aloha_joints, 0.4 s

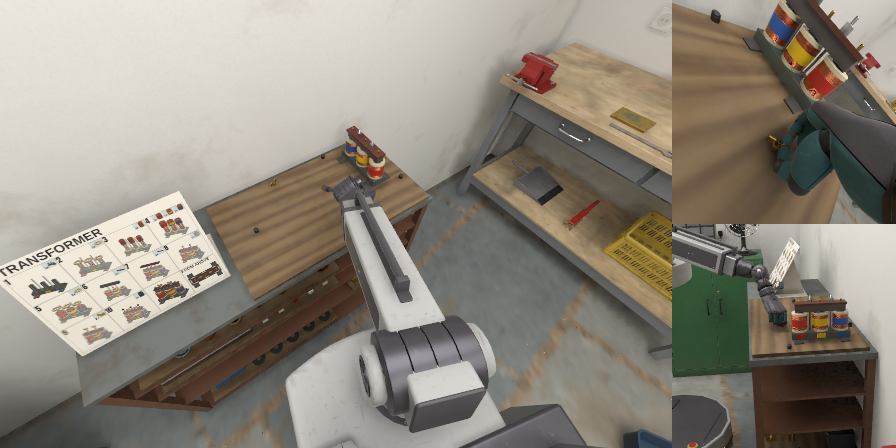R joints 7 72 28 -33 -48 59, 614 -132 14, 0 -1 -100, 66 -75 1, 0, tips 17 40 103, 20 52 102, 6 33 79, -8 30 71, -16 30 62. Torso joints 689. Base. Camera 22 148 837, 54 -18 -82, -32 -95 0
[0.119, 1.261, 0.028, -0.581, -0.835, 1.032, 0.00, 0.017, 0.040, 0.103, 0.020, 0.052, 0.102, 0.006, 0.033, 0.079, -0.008, 0.030, 0.071, -0.016, 0.030, 0.062, 0.689, 0.000, 0.000, 0.000]

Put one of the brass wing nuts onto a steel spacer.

[0.120, 1.327, 0.026, -0.555, -0.919, 1.031, 0.00, 0.020, 0.056, 0.092, 0.023, 0.038, 0.092, 0.006, 0.031, 0.073, -0.008, 0.028, 0.067, -0.016, 0.030, 0.059, 0.689, 0.000, 0.000, 0.000]
